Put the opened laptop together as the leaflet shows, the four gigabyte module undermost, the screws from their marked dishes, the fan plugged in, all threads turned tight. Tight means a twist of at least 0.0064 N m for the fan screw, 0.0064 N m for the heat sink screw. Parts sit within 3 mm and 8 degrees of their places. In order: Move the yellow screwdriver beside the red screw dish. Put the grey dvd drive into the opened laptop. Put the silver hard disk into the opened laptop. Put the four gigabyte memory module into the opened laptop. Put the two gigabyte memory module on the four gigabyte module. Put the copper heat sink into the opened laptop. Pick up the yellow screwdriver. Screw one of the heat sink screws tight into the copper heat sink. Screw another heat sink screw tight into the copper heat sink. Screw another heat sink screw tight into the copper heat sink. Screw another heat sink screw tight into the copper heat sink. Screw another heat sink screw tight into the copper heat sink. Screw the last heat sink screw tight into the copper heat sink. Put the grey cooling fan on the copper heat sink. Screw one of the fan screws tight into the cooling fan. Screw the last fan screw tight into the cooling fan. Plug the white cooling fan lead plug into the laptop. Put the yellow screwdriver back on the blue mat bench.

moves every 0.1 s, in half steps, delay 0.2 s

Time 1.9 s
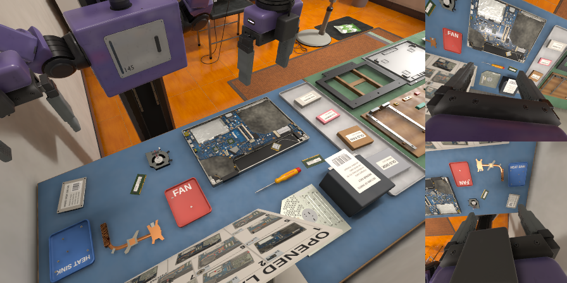C551 R428562309500600500417500444094e364527359 L525566354500600500583500556094e498525433

hold
R506490501500496500500
R513476500500490500483
R533486500500472500500
R559514497500452500487
R580556495500436500500
R593590495500426500488e549544449
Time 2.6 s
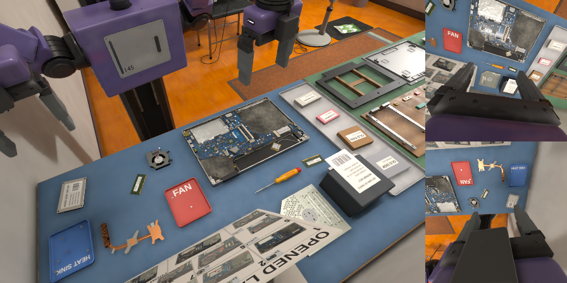C551 R430560309500600500420500441077e366526359 L525566354500600500583500556094e498525433

R595612494500422500500e546554446
R593624495500422500489e549560446 L500500500
R592630497499424498500e552564449
R592632497499426498493e555566454
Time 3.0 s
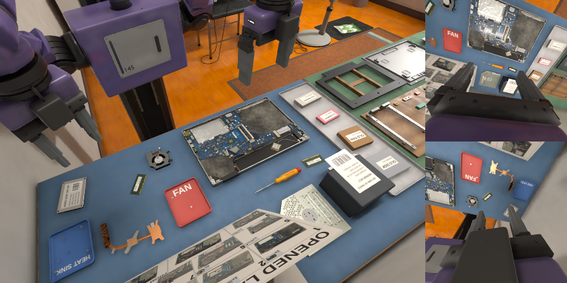C551 R443571308500600500446500416052e374531353 L525566354500600500583500556094e498525433

R589634496499428498500e559568459
R586634496499430498500e563570463
R579628497499436498500e562570469
R570616498499442498500e557566475
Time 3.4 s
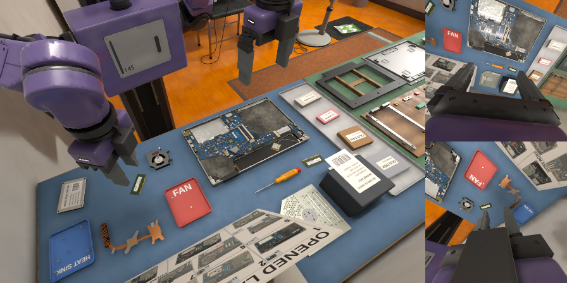C551 R456590307499600500482500402034e382541345 L525566354500600500583500556094e498525433

R557594498499454498500
R543572499499466498500
R527546499499478498500
hold
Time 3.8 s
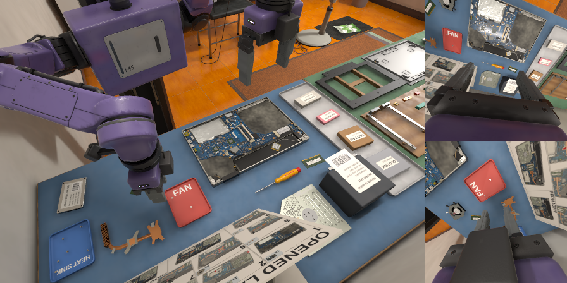C551 R468609307499600500514500401034e392551341 L525566354500600500583500556094e498525433

R507510499500494500500
hold
hold
R500500500
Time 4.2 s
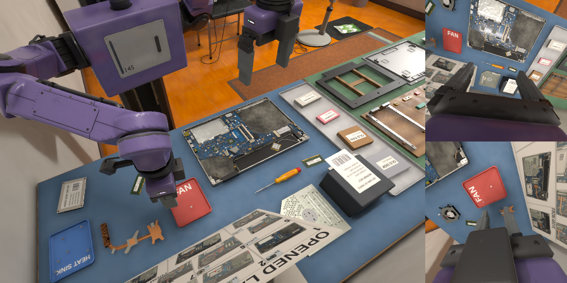C551 R471615306500600500524500403034e395555341 L525566354500600500583500556094e498525433

hold
B497500504
B489500515
B477499531
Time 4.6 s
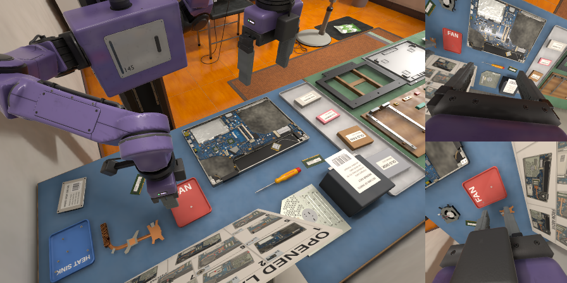C551 R471615307500600500524500403034e395555341 L525566354500600500583500556094e498525433

R501494507 L499496508 B465499547
L500494513 B456498559
R501494507 B448497568
R500498503 L499498506 B443496575
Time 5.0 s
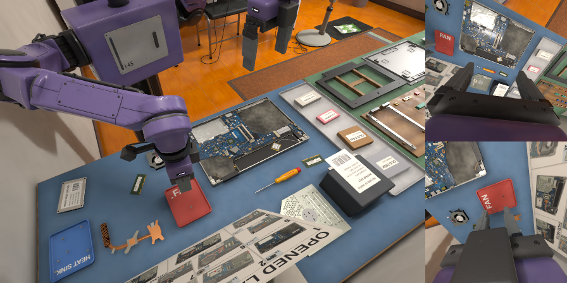C551 R479615320499600500533500406034e399555346 L528566373500600500577500563094e495525445

R501500502 B441496577
B442496576
B445496572
B450497564
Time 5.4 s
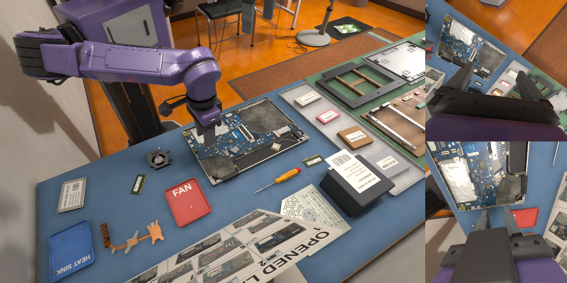C551 R492615355500600500552500415034e408555362 L528566417500600500562500578094e481524479

B458498554
R499502496 L501500494 B468498541
L502502493 B480499528
R501504494 L504502492 B492499511
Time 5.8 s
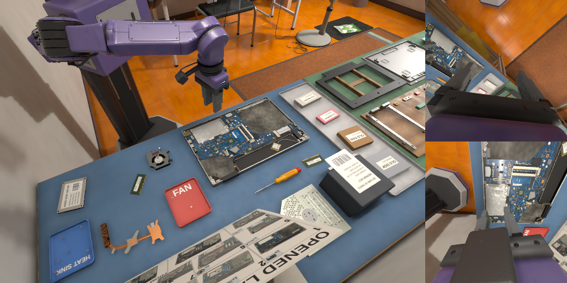C551 R496614385500600499567500425034e412555377 L521565452500600500548500588094e462524506

R501504492 B505499505
B518500509
B532500519
B544501527
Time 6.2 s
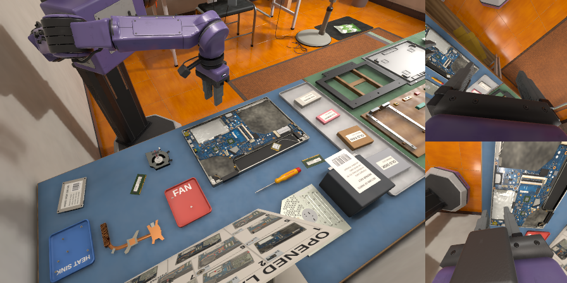C551 R497614389500600499569500428034e414555381 L520565457500600500544500590094e458524512

R508504504 B554501533
B561502537
L503502500 B566502538
B568502539
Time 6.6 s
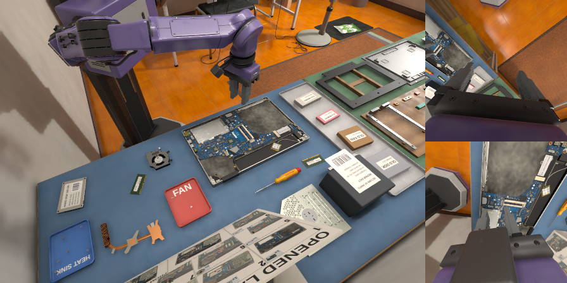C551 R522615390500600500574500433034e435555376 L539565460500600500538500593094e471524510

B567502538
B563502537
B556502533
B547501527
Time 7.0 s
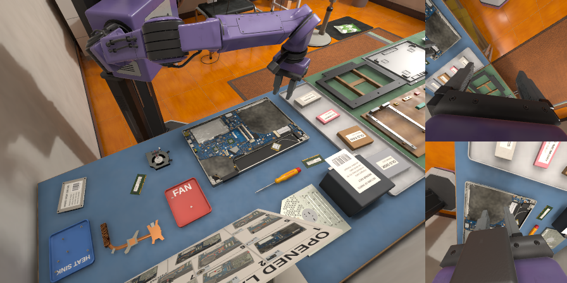C551 R557615395500600500581500441034e472555373 L567566467500600500528500596094e493524509

B536501520
B523501513
R493496498 L493496498 B510501506
B504500492
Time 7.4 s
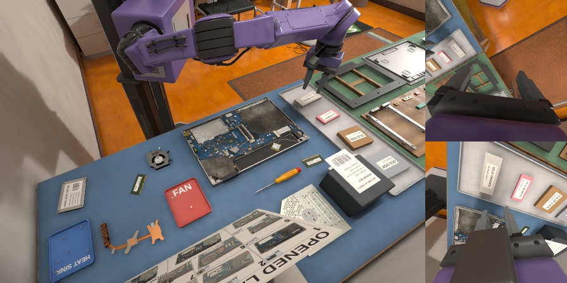C551 R580615401499600500585500447034e499555372 L585566473500600500521500598094e510524510

B505500478
B509500462
R504504492 L505504493 B513500449
L505504493 B516499438
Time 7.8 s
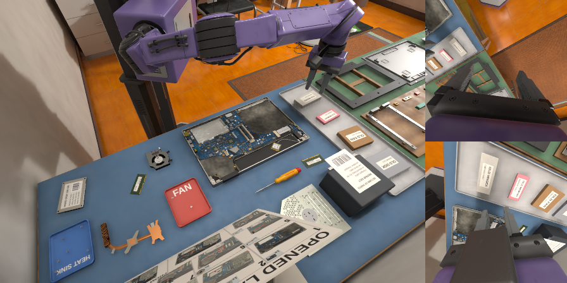C551 R580614397500600499584500445034e502555371 L587565469500600500523500597094e514524509

R499500496 L501500494 B519499430
B520499424
B520499422
B520499422
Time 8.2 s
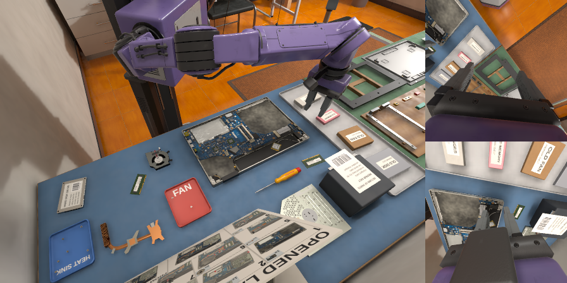C551 R571615370500600500573500431034e490555360 L591566440500600500540500592094e525525494

B520499426
B518499432
B515499441
B512500453
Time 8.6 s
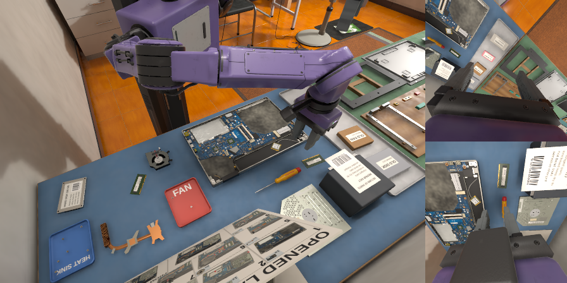C551 R554615342500600500556500417034e473555349 L589566405500600500559500581094e536525472

R500498503 B509500468
L502500506 B505500483
R504500505
R504498505
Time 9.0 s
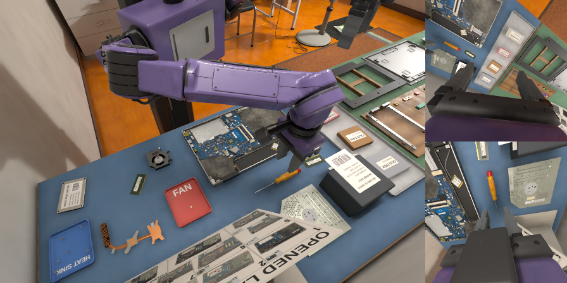C551 R542615327500600500545500411034e461555344 L584566386500600500568500573094e540525457

L501498504
hold
hold
L500500500
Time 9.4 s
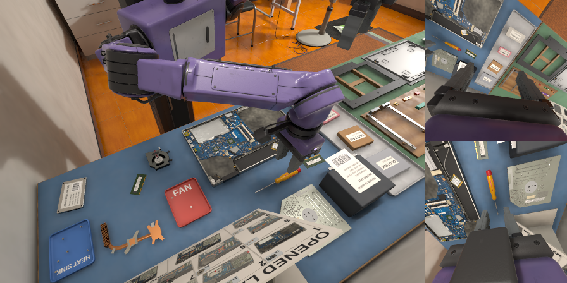C551 R542615328500600500545500411034e460555344 L584566386500600500569500573094e541525456

hold
hold
hold
hold
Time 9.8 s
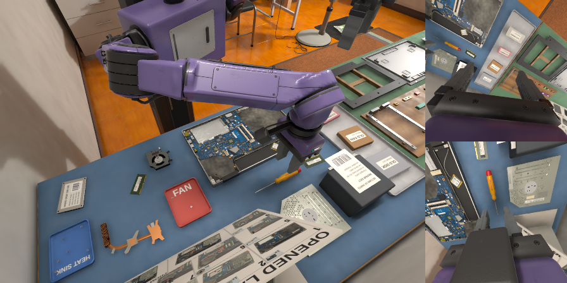C551 R542615328500600500545500411034e460555344 L584566386500600500569500573094e541525457

R500510503
R499526506
R502554509500498500500
R502578509
R502588509
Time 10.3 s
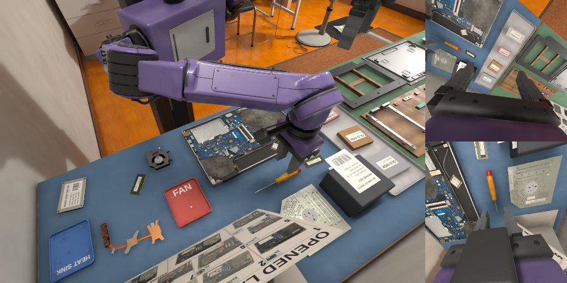C551 R542617328500600500545500411034e460555344 L584566386500600500569500573094e541525457

R501584507
R501566504e503532490
R500550503
R500530500
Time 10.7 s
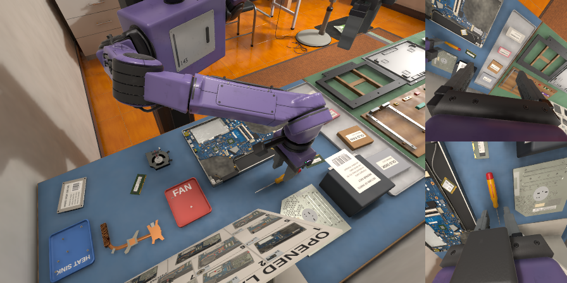C551 R543629329499600500546500411034e461559343 L584566386500600500569500573094e541525457

hold
R500506500
hold
hold
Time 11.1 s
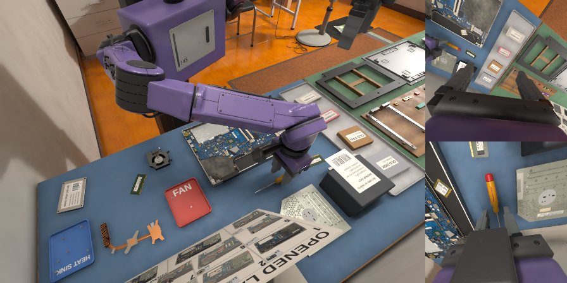C551 R543634329500600500546500411034e462562342 L584566386500600500569500573094e541524457

R498516501
R498532501500502500500
R498542501
R500540500
R500528500
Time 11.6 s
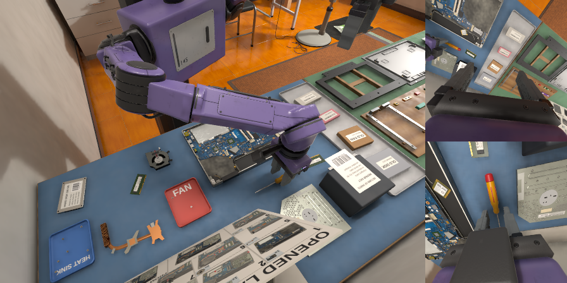C551 R543636329500600500546500411034e462563342 L584566386500600500569500573094e541524457

hold
hold
hold
hold
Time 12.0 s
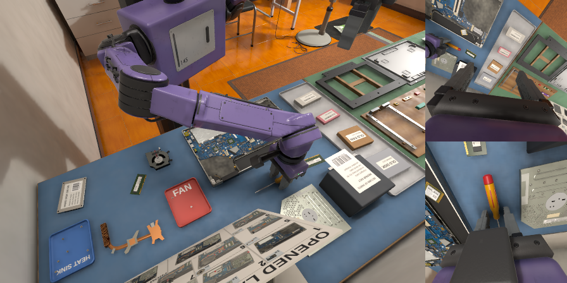C551 R543641329500600500545500411034e462565341 L584566386500600500569500573094e541524457

R500500500500500500466
hold
hold
hold
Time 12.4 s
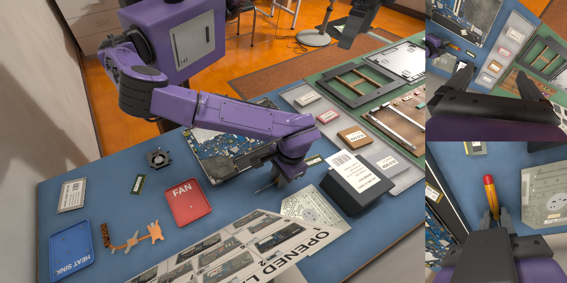C551 R543642329500600500545500411015e463565341 L584566386500600500569500573094e541524457

R500496500
R496482498
R487464493
R457460475
R424466458e424480471
R395478440e398488464
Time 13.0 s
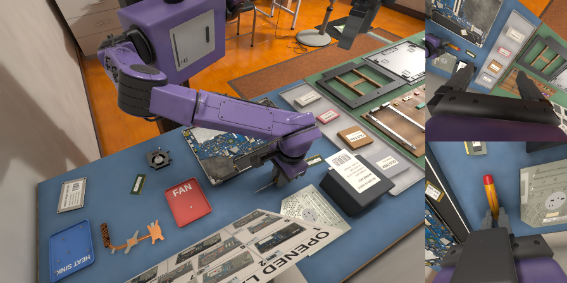C551 R542640329500600500545500411015e462564341 L584566386500600500569500573094e541524457

R379486430e385496464
R371494426
R371500426
R376506433501498502500
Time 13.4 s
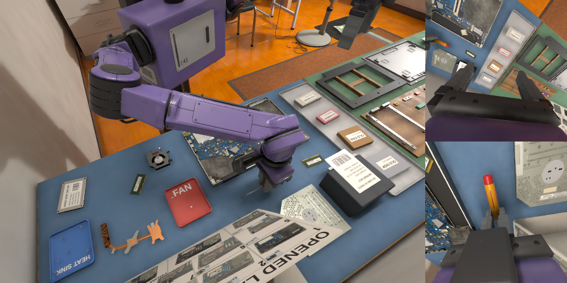C551 R529635322500600500545500411015e449561337 L584566386500600500569500573094e541525457

R388510438
R413518451e425520493
R440524466
R467530480
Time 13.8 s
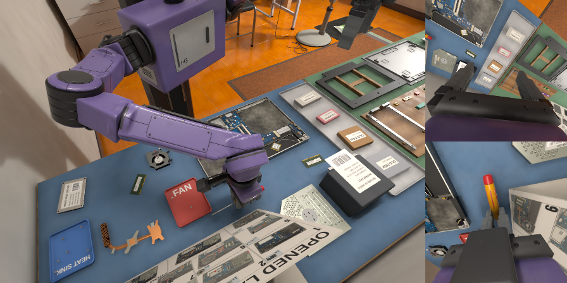C551 R510636311500600500546500411015e431562334 L584566386500600500569500573094e541525457

R485530491
R496524498
R498514501
hold
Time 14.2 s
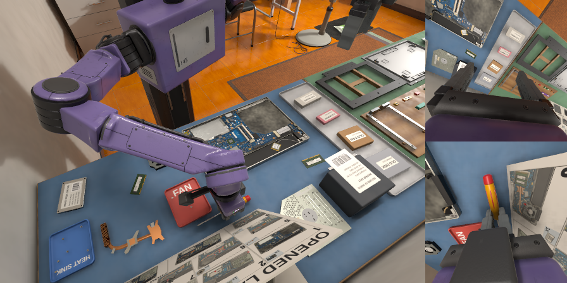C551 R502640306500600500546500411015e425565333 L584566386500600500569500573094e541524457

hold
hold
R500498500499500498515
hold
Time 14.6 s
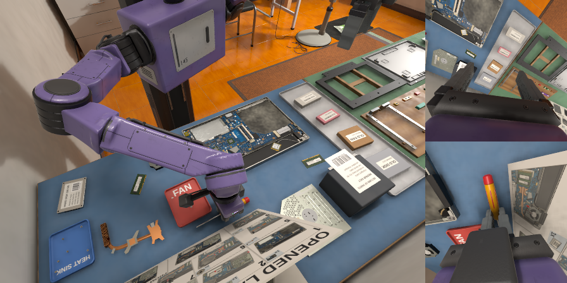C551 R502641306500600500546500411015e425566333 L584566386500600500569500573094e541524457

hold
R500500500500500500500
R500498500
R500484500
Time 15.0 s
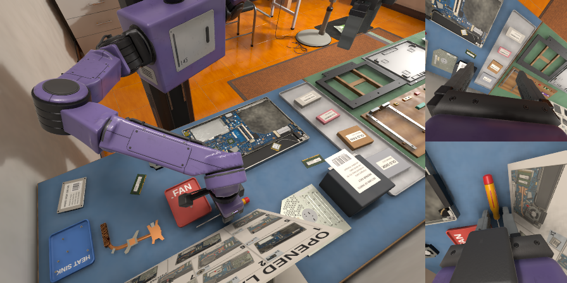C551 R502641306500600500546500411030e425566333 L584566386500600500569500573094e541524457

R500468500
R500456500
R501454502
R505450503500498500500
R513448507497492500500
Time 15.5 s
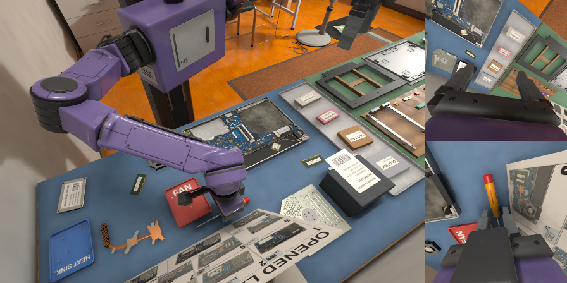C551 R502638306500600500546500411030e425564333 L584566386500600500569500573094e541524457

R535436516492482496500
R560430524485468494506e528476506
R592428532477450493500e549476507
R617436535469434494508e569480510
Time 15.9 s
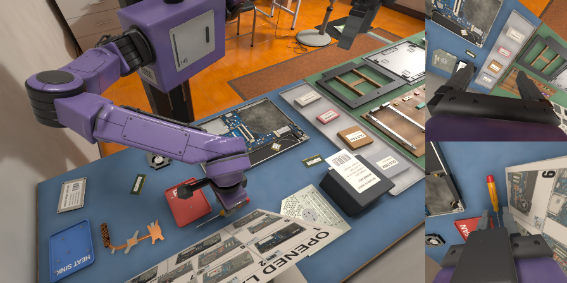C551 R504630307500600499549499413030e425561334 L584566386500600500569500573094e541524457

R636450528462422494500e585484512
R645462516456416496504e595494514
R646476497453414499500
R644486479450412504503
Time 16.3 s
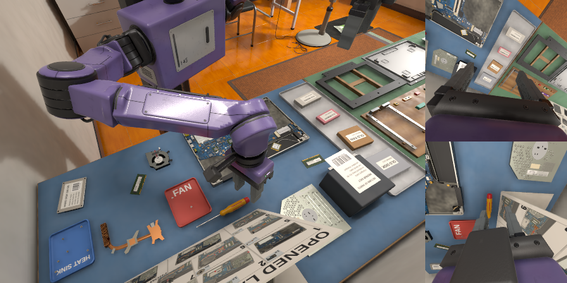C551 R519620312506599486572486432040e434557335 L584566386500600500569500573094e541525457

R637498458448414508500
R633506439443416512503
R625518417441418516500e593548524
R617526400441422519500e591560528
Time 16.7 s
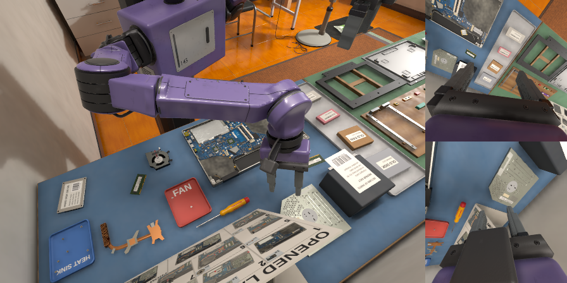C551 R541617310516593467594475476047e450558338 L584566386500600500569500573094e541525457

R601540390443430522500e586572532
R586552389448440521500
R563560405457454516500
R543564428469468512500
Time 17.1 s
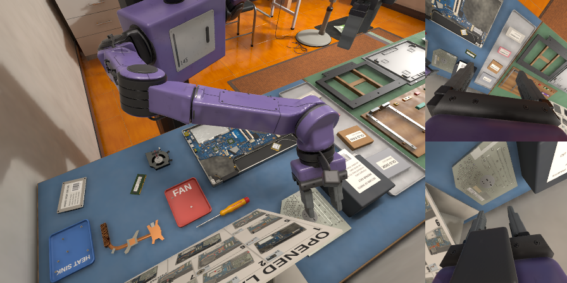C551 R560620296525582450596484523050e464566342 L584566386500600500569500573094e541524457

R523556454479480506500
R511548476
R503530488
R501518494
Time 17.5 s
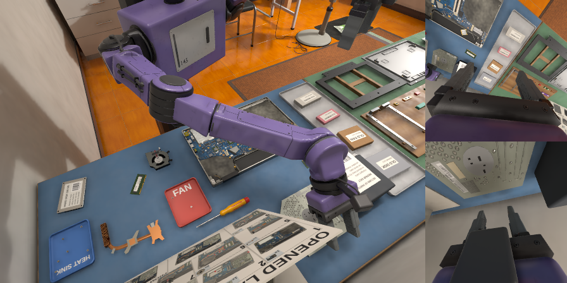C551 R568629284530575441590499544050e474576348 L584566386500600500569500573094e541525457

hold
hold
hold
hold
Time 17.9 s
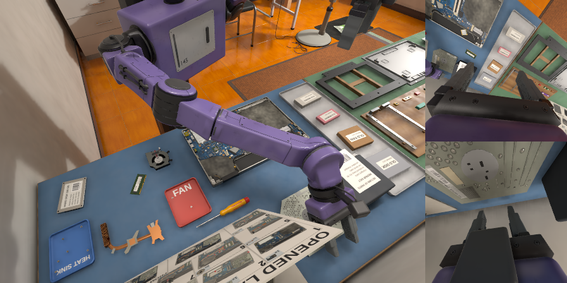C551 R569633283532573440589500546050e475579348 L584566386500600500569500573094e541525457

R500514500
R500526500
R497534505
R495532509
R488520520
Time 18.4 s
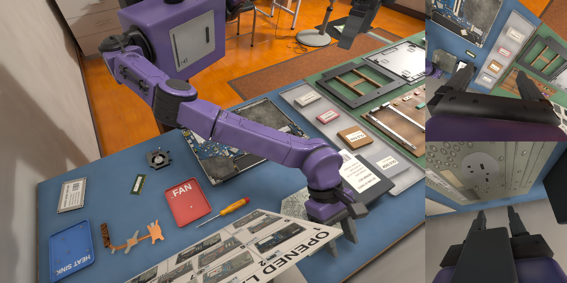C551 R569635283532573440589500546050e476579349 L584566386500600500569500573094e541525457

R482512532e467486475
R477502541
R472504548
R471504551
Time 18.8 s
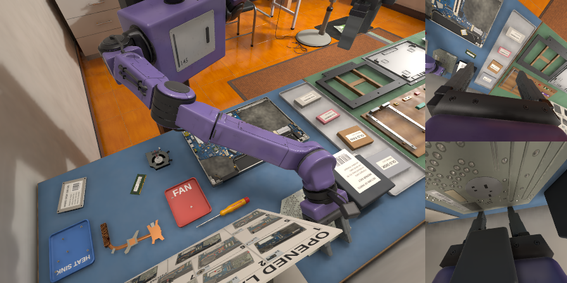C551 R568638285532573439589500546050e474579347 L584566386500600500569500573094e541525457

R470504552
R468504553501500502500
R468504553
R468504553e470482485
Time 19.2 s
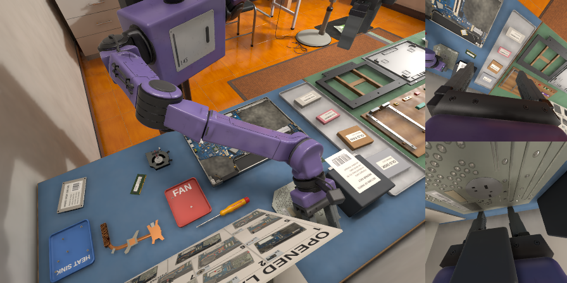C551 R563638292532573439589499546050e467575343 L584566386500600500569500573094e541524457

R468504553
R471504551
R475504543
R482504529
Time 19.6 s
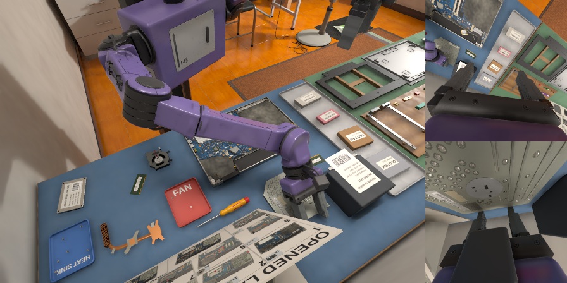C551 R559638300532572439589500546050e462571340 L584566386500600500569500573094e541525457

hold
R496504508
hold
hold
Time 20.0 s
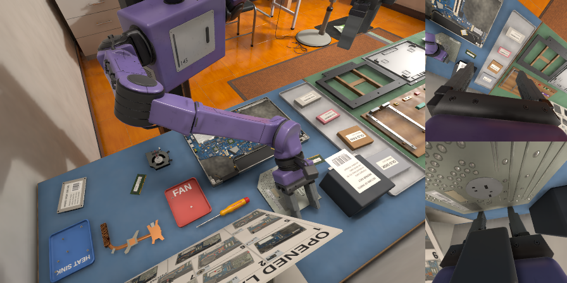C551 R556638305532573439589500546050e460569339 L584566386500600500569500573094e541525457

R500492500 L495504484496504498495
R503478498 L489512463492506496473
R503470495 L481538434488512494500
R504462492501500502496 L473566411485514491481
R492460496504500502500e486486496 L468594395481518489500
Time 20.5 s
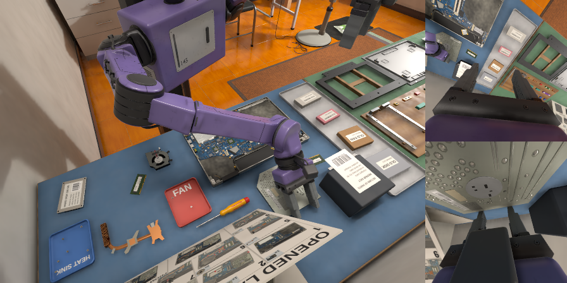C551 R556638305532573439589500546050e459568339 L584566384501600499570501572067e540525456

R477454500508500504475e473482491 L467612386479520486482
R443452509517500509500e445476482 L465624385479520486500
R408454516527502515480 L465628385478520485483e489542450
R378472523536502520500 L467632386478520485500e502550450
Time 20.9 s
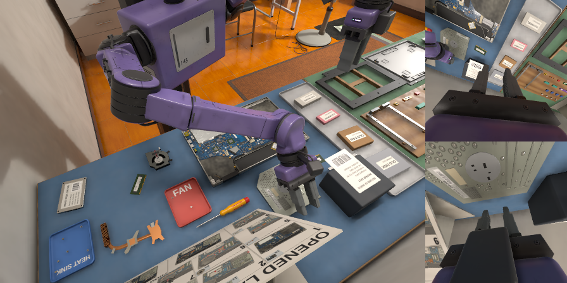C551 R555632305531574441589500546020e458566339 L580578370505599490575503566030e538528450

R367488526540502522500 L467634386479520483487e512562450
R385514522536500517500 L465634388479520483500e518574448
R412532518528500513500 L466636389480520485500e519588447
R447544511517500509500 L467634396480518485500e519596447
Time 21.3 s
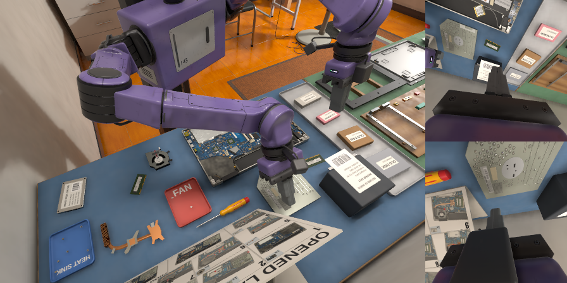C551 R540626307524585453589500545000e444562335 L575598353511597479582503557000e538536442

R474544505 L471628405482516486500e514602450
R490532503 L476614425486512488500e509594460
R497518502 L484594447488508491500e508578468
L490574467e506558482
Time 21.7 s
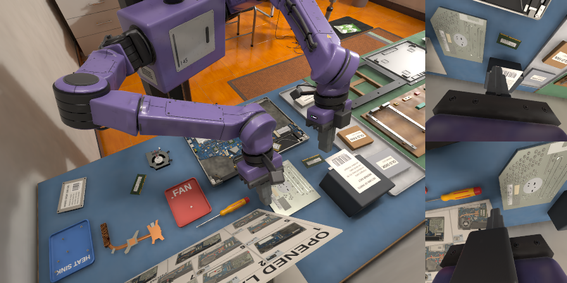C551 R529631309519591463589500545000e436563334 L570618337516594469587501549000e541550434

L495556484e507540489
L498536494
hold
hold
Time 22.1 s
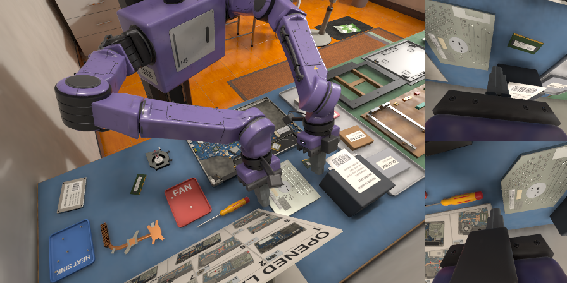C551 R528634310519591464589500545000e436564333 L567631330518592464589500546000e542561430

hold
hold
R502514503 L497514500
R505528503 L494528499
R507538505 L493538498
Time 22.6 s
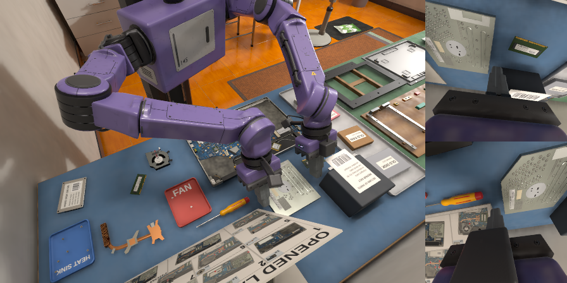C551 R528634310519591464589500545000e437564333 L567634330518591464589500546000e542562429

R508536504 L493536498
R505526503 L496526498
R505514503 L496514498
R505506503 L493506498
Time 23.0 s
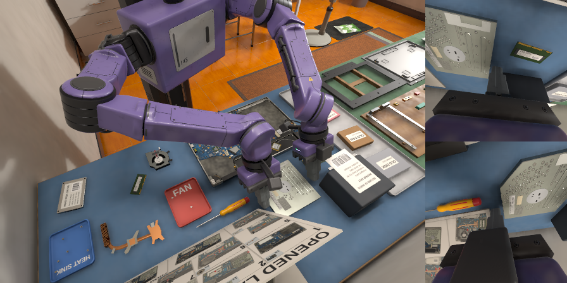C551 R529638310518591464589500545000e438565333 L567638329518591464589500546000e542564429

R509500505 L490502497
R509500505 L489500496e502508499
R511500507 L488500494e502510499
Le503508500
